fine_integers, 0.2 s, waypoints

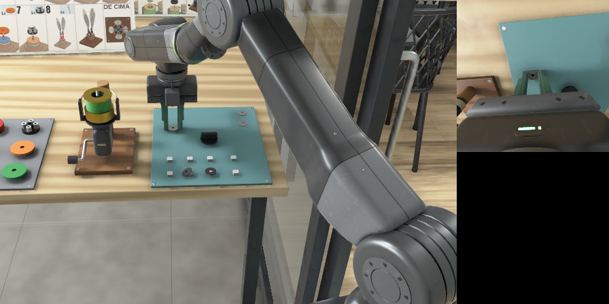R 743 170 14, 0 0 -100, -19 -98 0, 22. Base. Camera -300 379 734, 76 -25 -60, -29 -96 4
74328,16992,1430,31265,-2997,-9,2180,0,0,0

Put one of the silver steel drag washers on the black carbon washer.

74200,17245,4516,31267,-3004,19,1873,5,6,1
